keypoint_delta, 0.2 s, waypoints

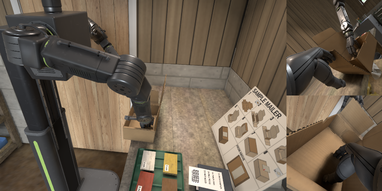R 16 606 728, 1 100 0, 19 0 98, 59, tips 13 3 104, 16 74 105, 3 76 105, -11 77 102, -23 78 91. L -20 515 963, 33 81 -48, -47 58 66, 61, tips 13 -2 105, 17 -75 106, 3 -77 106, -10 -77 102, -23 -78 90. Base. Camera 1440, 1 48 88, 100 -2 0

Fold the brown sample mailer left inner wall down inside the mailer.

R499508499499499494500500503t500499500i501502500m500501500r499500500l500501499 L529476438471510531454527498t500500500i500498500m500500500r500500500l500500500 B500501500
